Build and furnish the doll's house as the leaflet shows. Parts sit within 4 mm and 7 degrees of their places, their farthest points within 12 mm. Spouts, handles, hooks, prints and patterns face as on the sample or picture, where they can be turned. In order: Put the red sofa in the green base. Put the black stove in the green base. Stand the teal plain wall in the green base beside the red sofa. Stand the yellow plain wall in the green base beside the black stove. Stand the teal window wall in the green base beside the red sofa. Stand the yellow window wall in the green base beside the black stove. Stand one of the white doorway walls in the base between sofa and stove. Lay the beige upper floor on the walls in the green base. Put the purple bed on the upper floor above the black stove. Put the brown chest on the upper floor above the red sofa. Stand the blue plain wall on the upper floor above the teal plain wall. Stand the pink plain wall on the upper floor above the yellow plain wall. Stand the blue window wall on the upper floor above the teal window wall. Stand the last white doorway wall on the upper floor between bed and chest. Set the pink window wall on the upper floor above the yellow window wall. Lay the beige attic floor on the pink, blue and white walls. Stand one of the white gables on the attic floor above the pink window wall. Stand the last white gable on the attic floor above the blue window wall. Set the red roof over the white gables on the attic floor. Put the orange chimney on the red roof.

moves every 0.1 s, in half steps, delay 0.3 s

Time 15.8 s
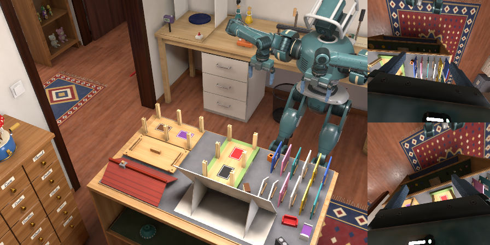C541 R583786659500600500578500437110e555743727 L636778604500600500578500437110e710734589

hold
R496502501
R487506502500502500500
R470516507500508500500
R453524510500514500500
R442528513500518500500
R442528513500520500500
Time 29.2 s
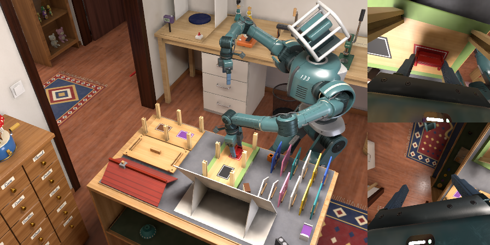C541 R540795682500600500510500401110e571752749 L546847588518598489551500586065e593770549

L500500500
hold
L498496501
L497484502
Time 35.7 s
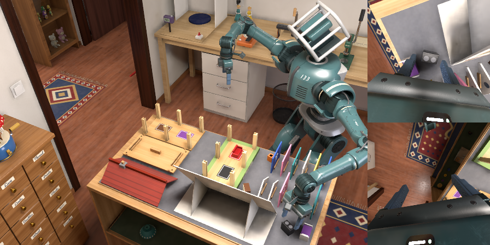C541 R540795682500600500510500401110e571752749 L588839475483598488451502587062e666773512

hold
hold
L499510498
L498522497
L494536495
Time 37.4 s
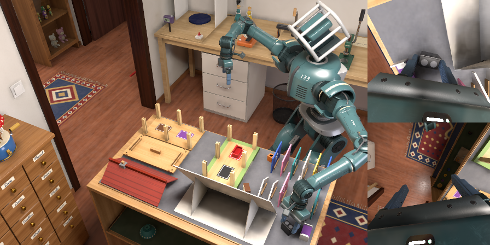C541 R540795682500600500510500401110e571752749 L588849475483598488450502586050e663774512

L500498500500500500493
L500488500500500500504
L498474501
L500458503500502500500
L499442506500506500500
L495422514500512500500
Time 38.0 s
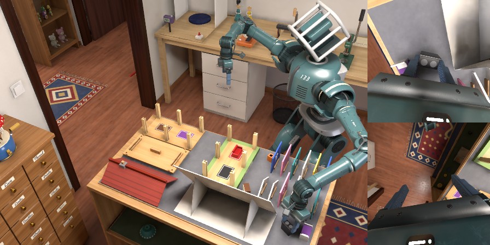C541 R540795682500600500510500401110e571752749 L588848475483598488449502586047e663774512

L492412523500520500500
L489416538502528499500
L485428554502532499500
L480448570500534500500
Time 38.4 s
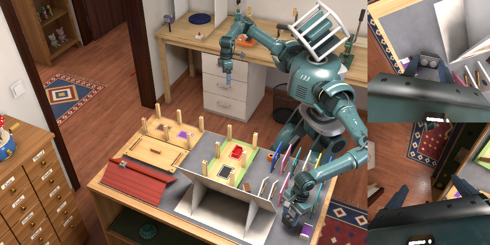C541 R540795682500600500510500401110e571752749 L587836477482598489453502588047e666773512

L476468582500536500500
L474490586502536499500
L473506587502536499500e486490501
L472514586500534500500e484490499
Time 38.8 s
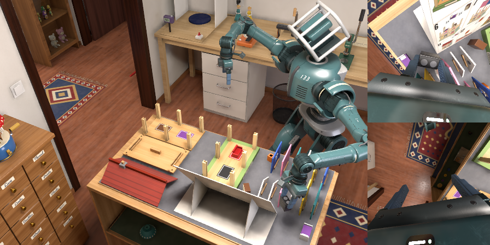C541 R540795682500600500510500401110e571752749 L584820488481598493475502597047e667771512

L469514585501534502500e474490499
L463518585503534500500e460488500
L457518579500536500500e456486501
L452516576500536500500e442486503
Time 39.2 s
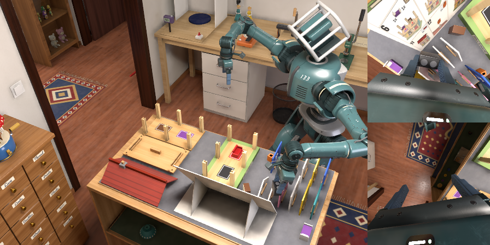C541 R540795682500600500510500401110e571752749 L578820507480598498501502600047e664770512

L446516575500534500500e435486506
L438518571501532502500e424484512
L431518569501530502500e418490516
L425516563500522500500e412492523
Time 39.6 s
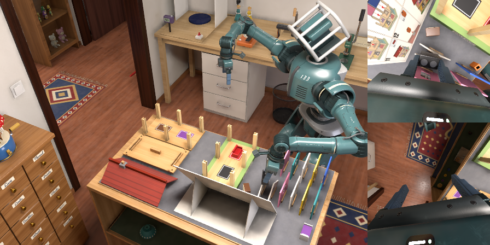C541 R540795682500600500510500401110e571752749 L569824525481598505528501596047e654767512

L421518561500512500500
L419520558501506502500
L419522552
L426524548
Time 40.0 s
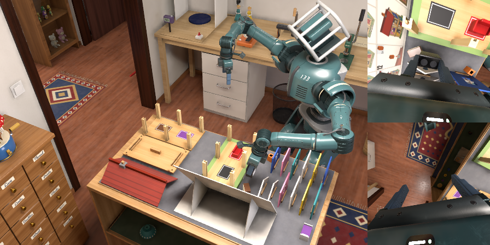C541 R540795682500600500510500401110e571752749 L554828540483598509548501588047e636764516

L435528543
L453528530
L470528520
L486526508
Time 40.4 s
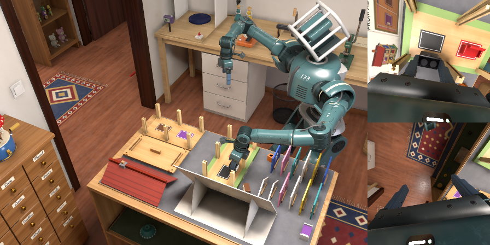C541 R540795682500600500510500401110e571752749 L536833552483598510551500586047e617765524

L497522502
L500512500
L500504500
hold
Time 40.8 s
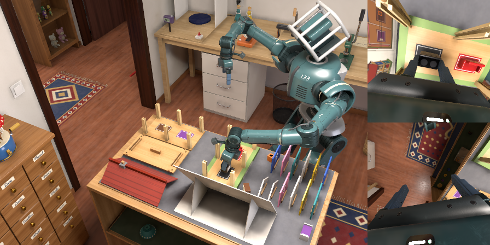C541 R540795682500600500510500401110e571752749 L529839557482598510551500586047e609769530

hold
L500502500
L500504500498500501500
L500508500
L502510499
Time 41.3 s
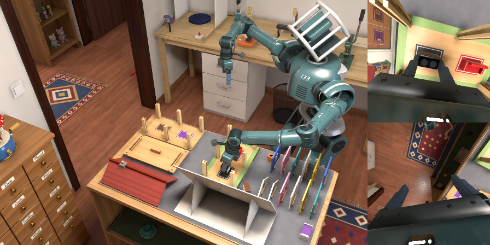C541 R540795682500600500510500401110e571752749 L529841557482598510551500586047e609770530

L500510500499498498500
L500510500
L500508500
hold
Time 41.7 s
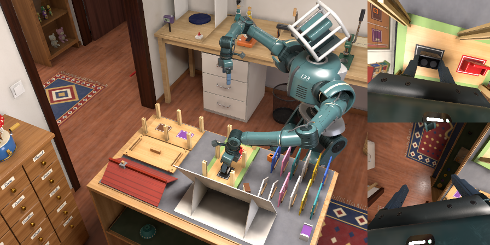C541 R540795682500600500510500401110e571752749 L529843557482598509550501586047e609770530

hold
L500502500500500500513
hold
hold
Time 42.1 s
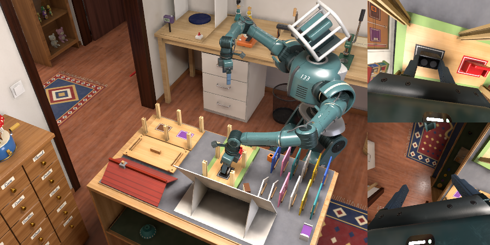C541 R540795682500600500510500401110e571752749 L529844557482598509550501587047e609771530

hold
L500494500
L502484499
L506466498
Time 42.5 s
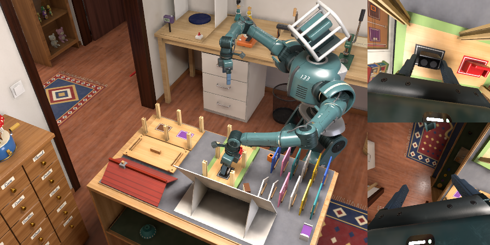C541 R540795682500600500510500401110e571752749 L529844557482598509550501587060e609771530

L511444494e516470491
L516428491499494498464e520460490
L520418487498484497500e523456490
L524420479498476497500e527456490
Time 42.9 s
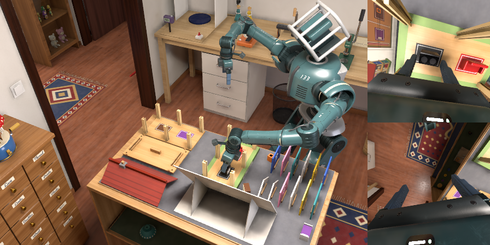C541 R540795682500600500510500401110e571752749 L530839557482598509550501587060e610769529

L529432471498472494500e527466490
L533458463498472494500
L535492457498472494500
L538520447500472493500
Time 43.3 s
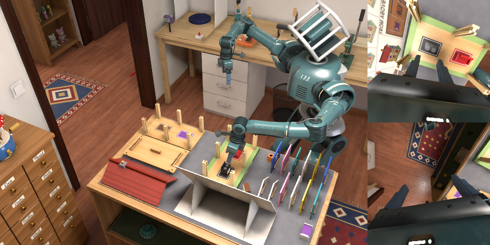C541 R540795682500600500510500401110e571752749 L535822553482598505538502593038e615760527

L540534440500470493500
L543538441498470494500
L543538443499474496500
L536532451500482497500
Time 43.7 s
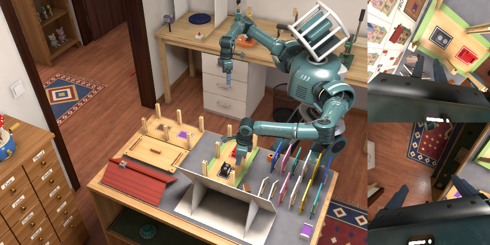C541 R540795682500600500510500401110e571752749 L542821542487599501517501599024e622758523

L525524466500492497500
L513514480
L504504492
hold
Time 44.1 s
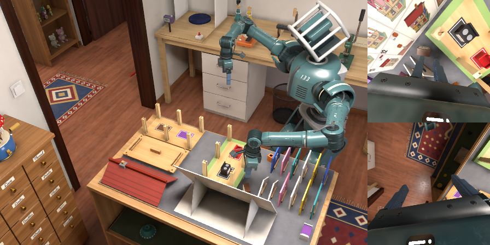C541 R540795682500600500510500401110e571752749 L551828531489599499500501600024e630762519

hold
R500496500 L500496500500498500500e498490501
R500484500e500482500 L500484500e498476501
R500468500e500468500 L500466500e500464500
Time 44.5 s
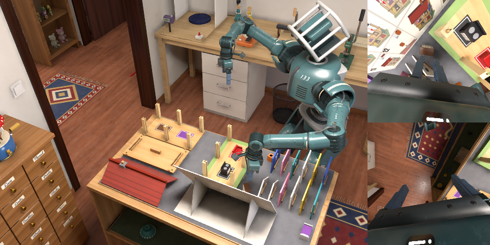C541 R540795682500600500510500401110e571752749 L552829529490599499500502600024e631763518

R500458500e500460500 L501458502e500460500
R500462500e500460500 L501462502e500460500
R500474500e500470500 L500474500e500470500
R500490500
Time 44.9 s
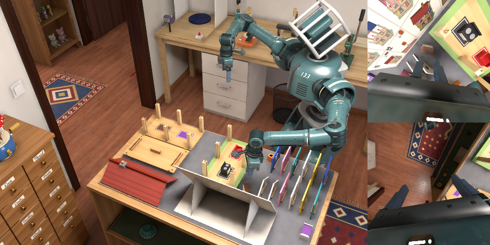C541 R540790682500600500510500401110e571748749 L552824529490599498499502600024e631758518

hold
hold
R500498500
hold
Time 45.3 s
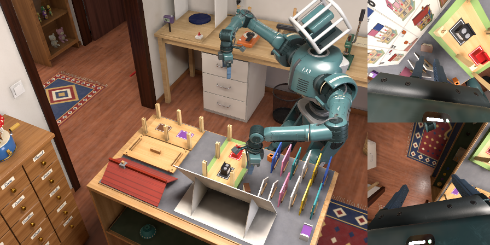C541 R540785682500600500510500401110e571742749 L552820529490599498499502600024e631752518

B500499502
B502495510
B506489523
B510483538
B514477551
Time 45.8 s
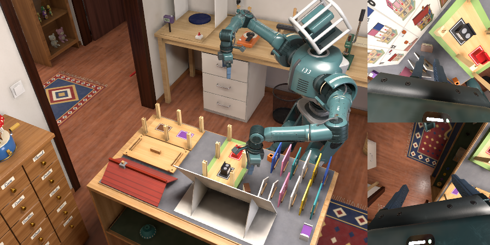C541 R540785682500600500511500401110e571742749 L553820529490599498499501600024e632752518

B517472561
B518469567
B519468571
B520468572
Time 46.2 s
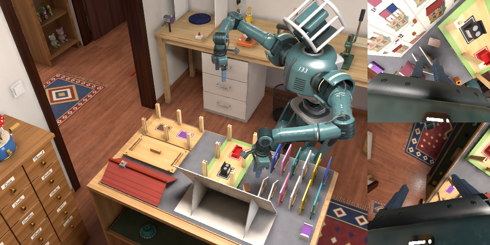C541 R529785673500600500523500403110e555742745 L561820524490599497486501599024e640752522

B519469569
B517472563
B515476554
B512481543
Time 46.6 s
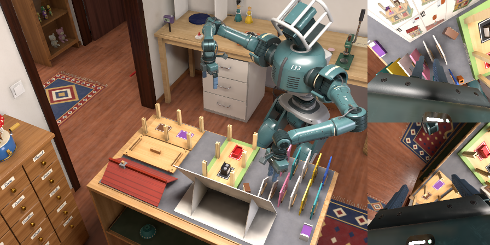C541 R514785656500600500544500410110e525742732 L578820517491599495465501594024e654752532

B508487530
B503493515
hold
hold
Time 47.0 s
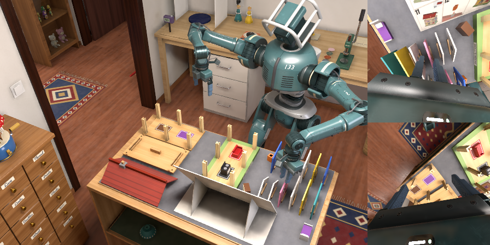C541 R506785642500600500557500418110e502742717 L589820514492599494451501587024e664752542

hold
hold
hold
L502500499
